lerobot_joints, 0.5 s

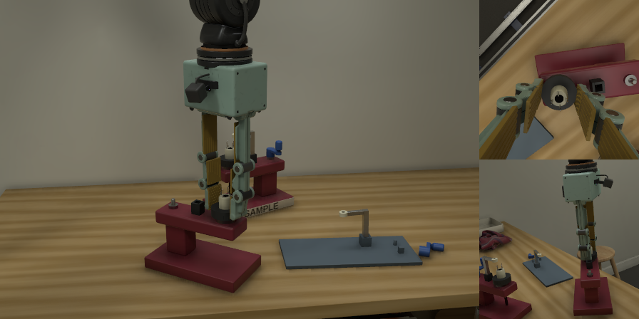R joints -27 37 120 0 23 168, 608 299 148, 0 0 -100, -63 78 0, 49. Torso joints 166. Camera 522 -557 510, 12 94 -32, 99 -13 0
{"j1.pos": -27.3, "j2.pos": 37.3, "j3.pos": 120.1, "j4.pos": 0.2, "j5.pos": 22.8, "j6.pos": 168.3, "grip.pos": 28, "t1.pos": 165.9}

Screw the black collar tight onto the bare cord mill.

{"j1.pos": -27.3, "j2.pos": 37.4, "j3.pos": 120.0, "j4.pos": 0.1, "j5.pos": 22.7, "j6.pos": 167.9, "grip.pos": 37, "t1.pos": 165.8}
